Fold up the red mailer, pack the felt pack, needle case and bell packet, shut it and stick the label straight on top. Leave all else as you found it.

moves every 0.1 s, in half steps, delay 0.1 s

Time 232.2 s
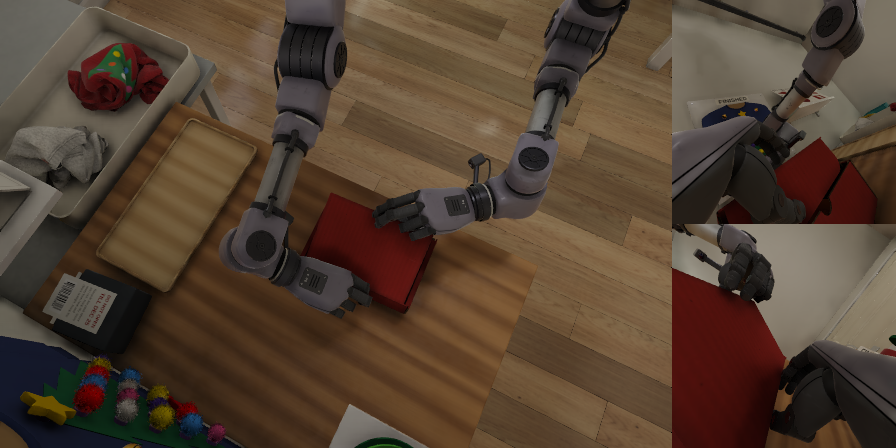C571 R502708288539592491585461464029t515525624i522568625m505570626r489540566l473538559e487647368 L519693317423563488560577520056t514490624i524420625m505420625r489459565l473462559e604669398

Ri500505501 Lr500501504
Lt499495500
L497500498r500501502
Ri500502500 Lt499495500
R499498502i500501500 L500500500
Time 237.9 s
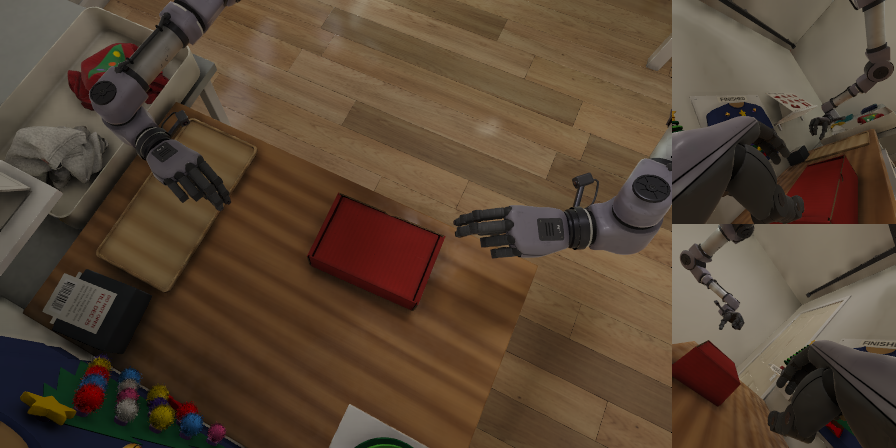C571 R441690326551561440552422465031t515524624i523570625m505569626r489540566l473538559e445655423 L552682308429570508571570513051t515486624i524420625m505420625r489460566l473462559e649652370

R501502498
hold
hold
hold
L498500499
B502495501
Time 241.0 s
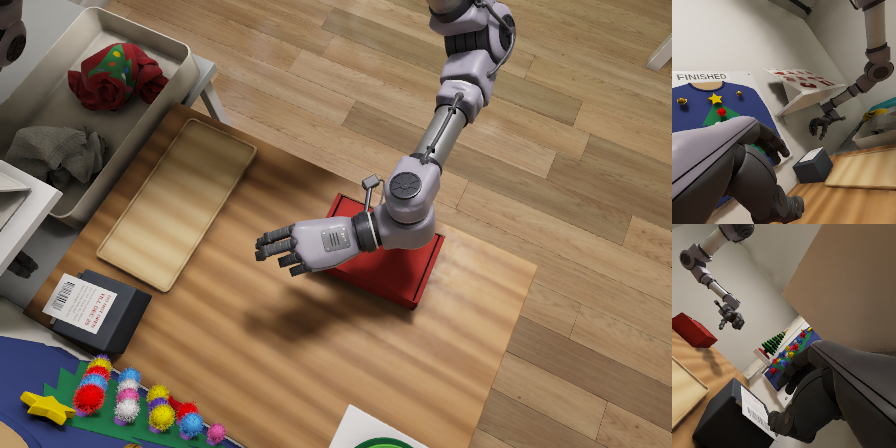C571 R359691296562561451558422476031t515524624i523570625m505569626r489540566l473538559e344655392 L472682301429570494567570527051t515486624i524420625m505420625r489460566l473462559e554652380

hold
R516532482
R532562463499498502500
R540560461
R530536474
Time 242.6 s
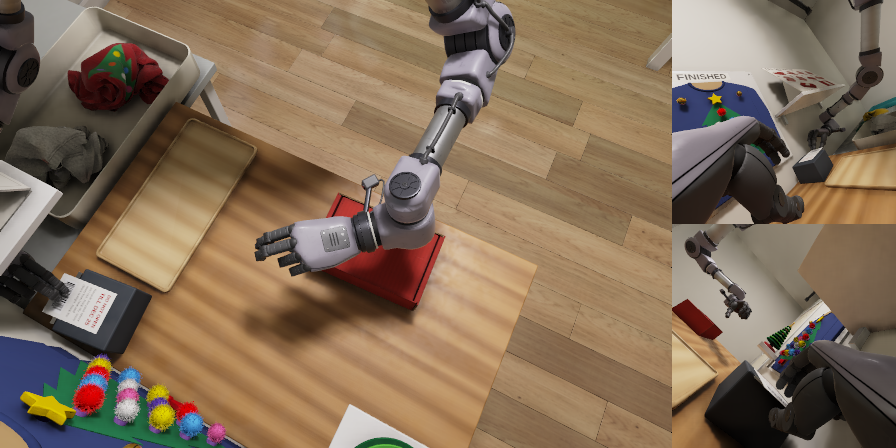C571 R367703288562561452559422477022t515528624i522566625m505564626r489540566l473538559e353656378 L471682301429570494567570527051t515486624i524420625m505420625r489460566l473462559e554652380

Rt500504500i500496500m500494499
Ri500496500m500495500
Rt500504500i500495500m500496500
Rt500504500i500495500m500496500
Rt500504500i500495500m500495500
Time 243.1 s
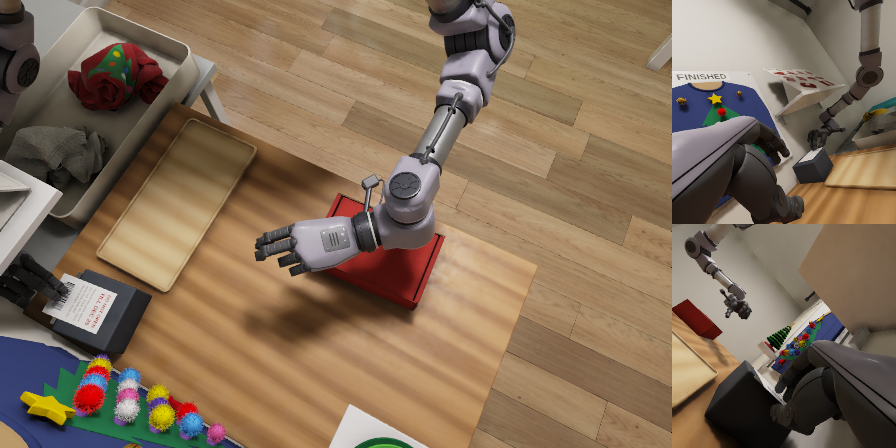C571 R367703288562561452559422477010t515533624i522560625m505556625r489540566l473538559e353656378 L471682301429570494567570527051t515486624i524420625m505420625r489460566l473462559e554652380

Rt500504500i500495500m500495500
Rt500505500i500495500m500501500
Rt500504500i499494500m500501499
Rt501506498i500497499m500496498
R503500499t501508497i500496497m500494498r500500497l500500498
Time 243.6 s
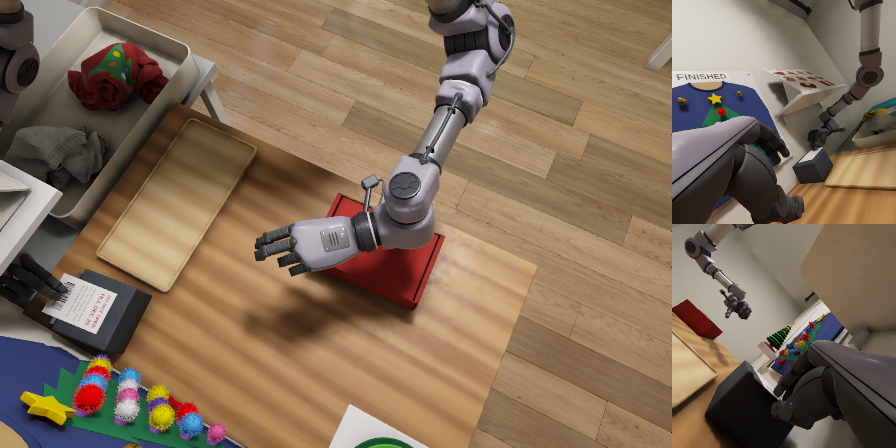C571 R367703288562561451559422477005t515535625i521556627m505555625r489540566l473538559e353656378 L471682301429570494567570527051t515486624i524420625m505420625r489460566l473462559e554652380

R504492498
R507484497i500497498r500500497l500500497
R509476496t501507498r500500497
R512472496t501506498i500497499m500496498l500500498
R514466497t501506498r500500497l500500498
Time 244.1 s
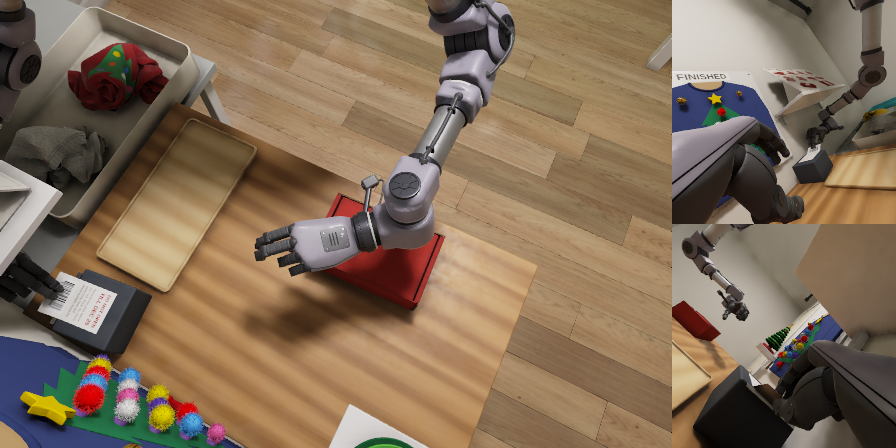C571 R368699288562561452559422477000t515540623i521553624m505552625r489540562l473538556e353657380 L471682301429570494567570527051t515486624i524420625m505420625r489460566l473462559e554652380

R512460496499500497500t501506498i500497499m500495498r500500497l500500498
R512456496496500491500m500496498l500501498
R512454496493500481500r500501498l500501498
R506454499491500476500r500501498l500501498
R498456503490500475500l500501498
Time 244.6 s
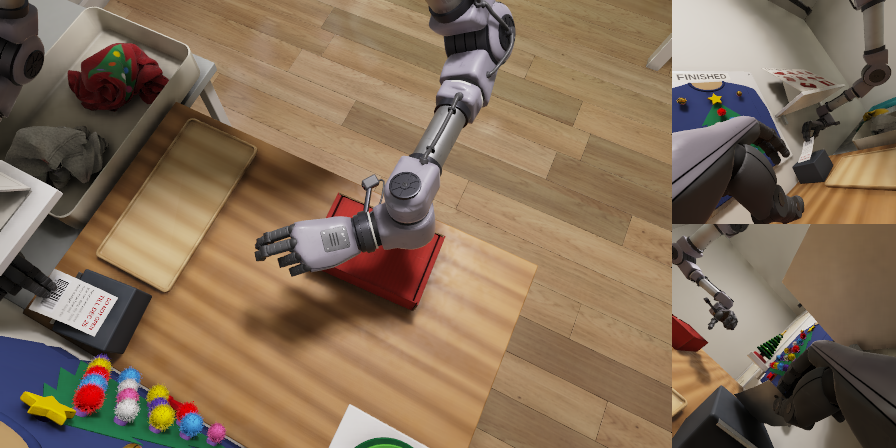C571 R372688286567554450552417480000t515540623i521553624m505551624r488541558l473539553e352658384 L471682301429570494567570527051t515486624i524420625m505420625r489460566l473462559e554652380

R499458516493500484500t501507498i500496499r500501498
R508462536t501505498l500501499
R521464565r500501499
R529468579t501507498r500501500
R521480558t501509497i500496498m500496498r500501500
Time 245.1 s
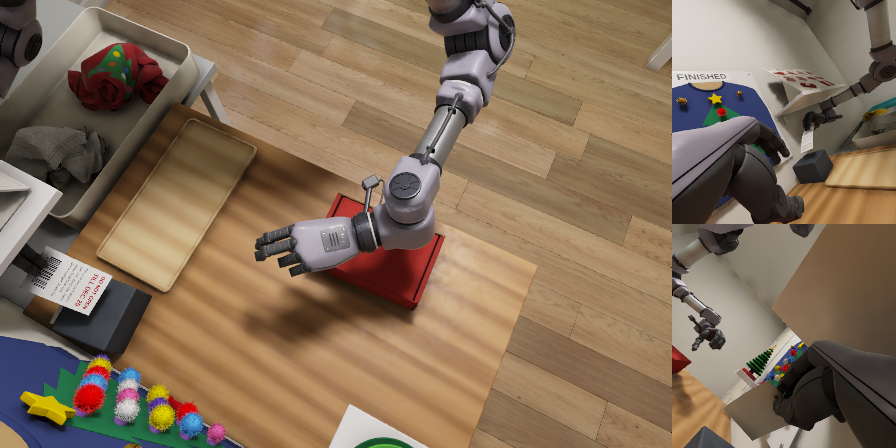C571 R374677296571547448545412483000t515540623i521552624m505551624r488542556l472540551e349659394 L471682300429570494567570527051t515486624i524420625m505420625r489460566l473462559e554652380

R508494521t501510497i500495498m500495498
Rt501508497i500496498m500496498
R501500498
hold
Rt500505499i500496499m500497499 B499503498
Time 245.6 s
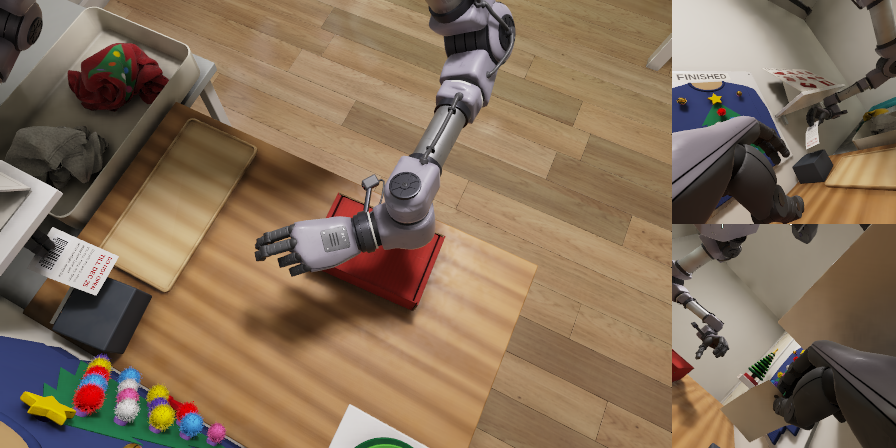C571 R376675301572546448544412483000t515540623i521552624m505551624r488543556l472540551e347658403 L471682301429570494567570527051t515486624i524420625m505420625r489460566l473462559e554652380

B497508495
B494513490
R502502501501500498500t501506498m500496498 B492518486
B490524483
B488529479
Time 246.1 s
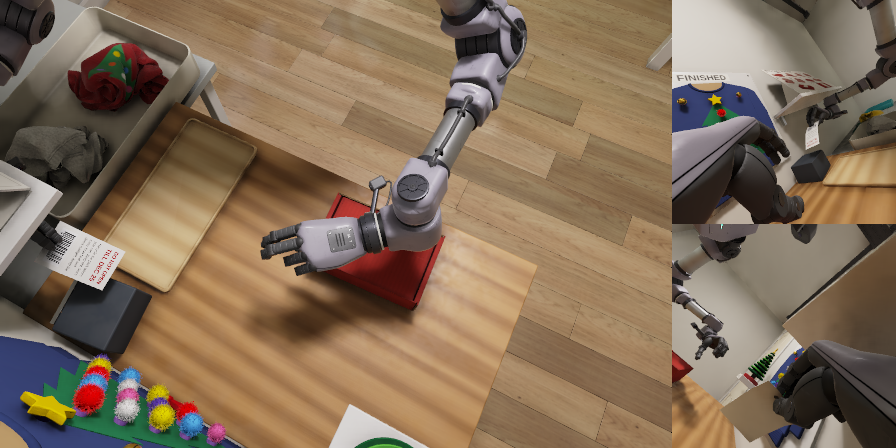C571 R379675304570546446543412481000t515540624i521552624m505551625r488543556l472540551e352658407 L474682301429570496567570525051t515486624i524420625m505420625r489460566l473462559e559652378

B486534475
R502500501 B484539471
B482543468
B481547465
B479552462
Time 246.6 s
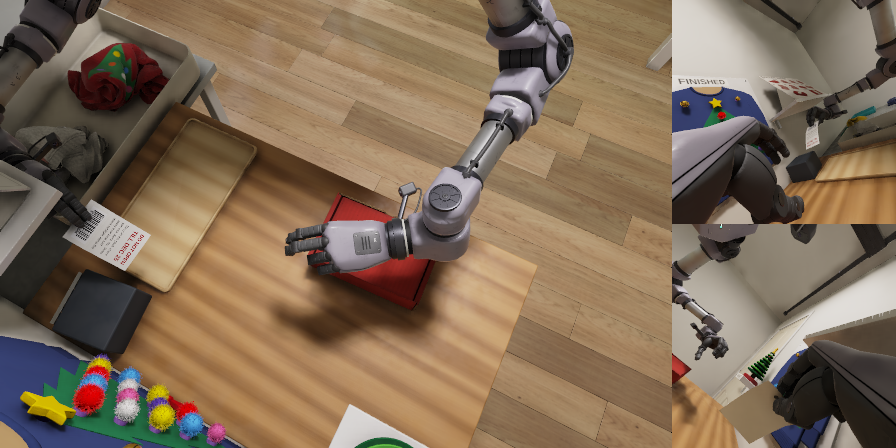C571 R391675314565546439541412477000t515540624i521552624m505551625r488543556l472540551e373658418 L485682302429570503570570518051t515486624i524420625m505420625r489460566l473462559e575652371

B478556459
B477560457
B476561455
B475564453
B473568450
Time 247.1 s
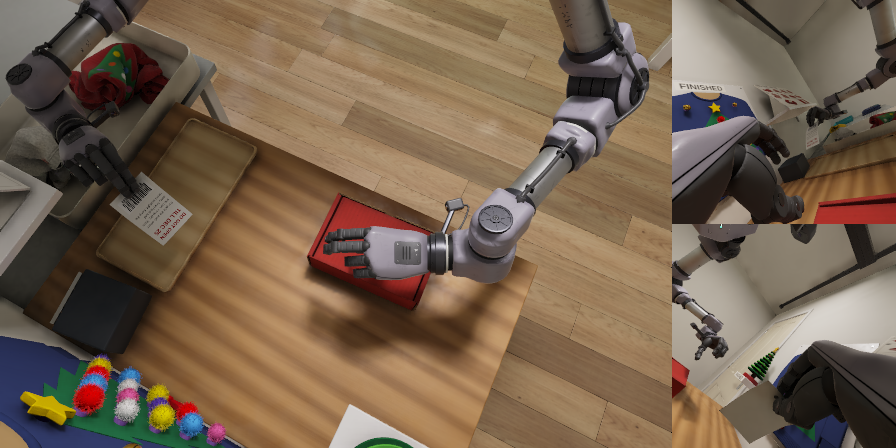C571 R410675328555546430537412471000t515540624i521552624m505551625r488543556l472540551e407658433 L501682301430570514571570507051t515486624i524420625m505420625r489460566l473462559e600652356

Rt500506498i500495498 B473570450
B473570449
B472572447
B472573447
B472573447
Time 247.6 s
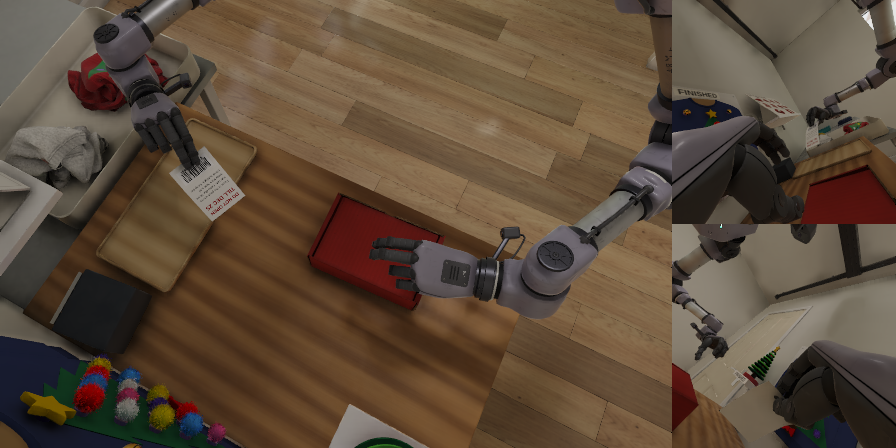C571 R436675340541546421531412465000t515540624i521552624m505551625r488543556l472540551e451658444 L520682297434570527571570494051t515486624i524420625m505420625r489460566l473462559e627652333

B472573446
B473572447
B473572448
B473569450
B473568450
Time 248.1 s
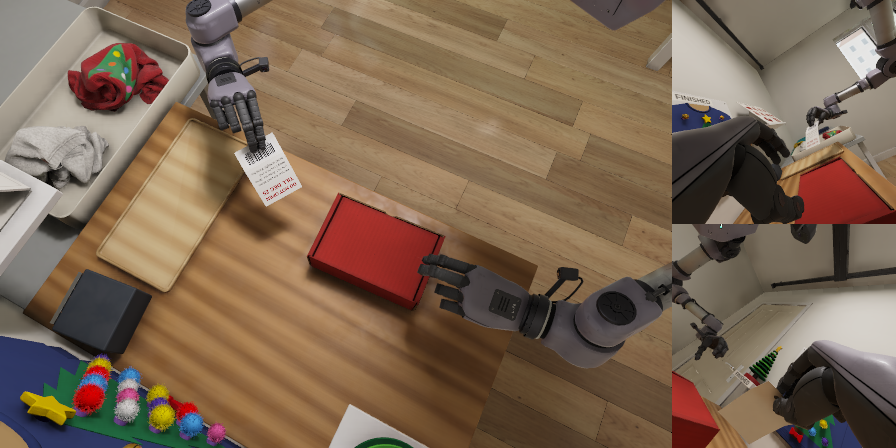C571 R464675347525546415524412460000t515540624i521552624m505551625r488543556l472540551e499658446 L539682289440570539569570480051t515486624i524420625m505420625r489460566l473462559e651652304

B475565453
B476562455
B477560456
B478556459
B479552462
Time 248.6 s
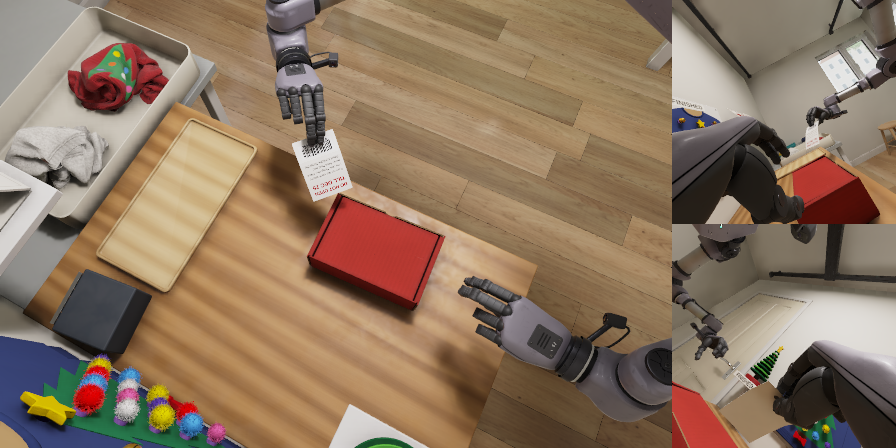C571 R489675349511546412517412456000t515540624i521552624m505551625r488543556l472540551e541658441 L553682279448570548565570469051t515486624i524420625m505420625r489460566l473462559e666652275

B481547465
B482543468
B484538471
B486534475
B488528479
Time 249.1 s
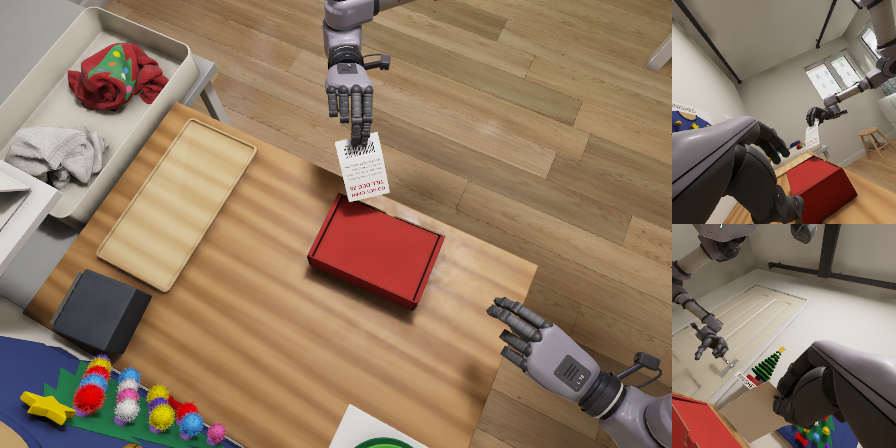C571 R507675347500546411512412454000t515540624i521552624m505551625r488543556l472540551e571658432 L563682271454570554561570462051t515486624i524420625m505420625r489460566l473462559e675652252

B490524483
B492518487
B495513490
B497507494
hold
